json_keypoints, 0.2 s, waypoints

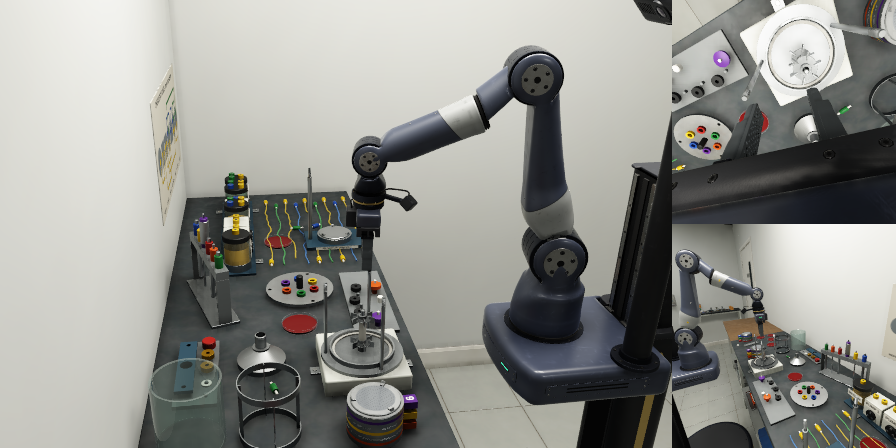R 434 -82 1104, 1 0 -100, 16 99 0, 48. Base. Camera 673 1135 1713, -13 -91 -39, -99 14 0
{"arm": {"points": [432.8, -82.0, 1223.9, 428.4, -115.6, 1103.8, 439.4, -48.2, 1104.0]}, "base": [0.0, 0.0, 0.000]}

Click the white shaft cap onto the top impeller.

{"arm": {"points": [416.7, -127.6, 1235.6, 408.6, -159.8, 1115.6, 425.5, -95.7, 1115.5]}, "base": [0.1, 0.1, 0.000]}
